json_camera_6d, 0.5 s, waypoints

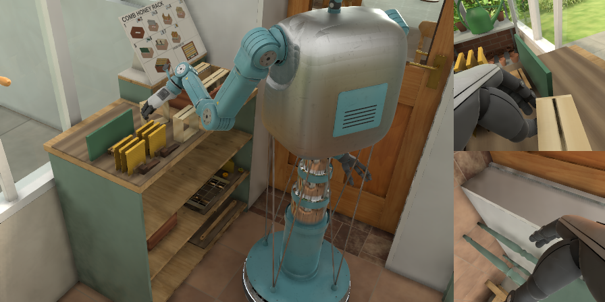R 560 125 1936, 39 87 -30, 75 -11 65, 96, tips 15 -12 123, 21 106 124, 4 106 125. L -306 -147 1791, -45 54 71, 52 -48 71, 16, tips 15 -32 124, 24 -63 126, 6 -63 125. Base. Camera 1822, 3 -81 -58
{"right": {"position": [0.560, 0.125, 1.936], "rotation": [-0.537, 0.478, 0.695, 0.750, -0.107, 0.653], "gripper": 0.096, "thumb": [0.015, -0.012, 0.123], "index": [0.021, 0.106, 0.124], "middle": [0.004, 0.106, 0.125]}, "left": {"position": [-0.306, -0.147, 1.791], "rotation": [-0.724, -0.688, 0.062, 0.519, -0.483, 0.705], "gripper": 0.016, "thumb": [0.015, -0.032, 0.124], "index": [0.024, -0.063, 0.126], "middle": [0.006, -0.063, 0.125]}, "base": [0.000, 0.000, 0.000]}

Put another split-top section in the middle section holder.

{"right": {"position": [0.560, 0.125, 1.936], "rotation": [-0.537, 0.478, 0.695, 0.749, -0.107, 0.653], "gripper": 0.096, "thumb": [0.015, -0.012, 0.123], "index": [0.021, 0.106, 0.124], "middle": [0.004, 0.106, 0.125]}, "left": {"position": [-0.299, -0.194, 1.753], "rotation": [-0.723, -0.688, 0.062, 0.520, -0.482, 0.705], "gripper": 0.016, "thumb": [0.015, -0.032, 0.124], "index": [0.024, -0.063, 0.126], "middle": [0.006, -0.063, 0.125]}, "base": [0.000, 0.000, 0.000]}
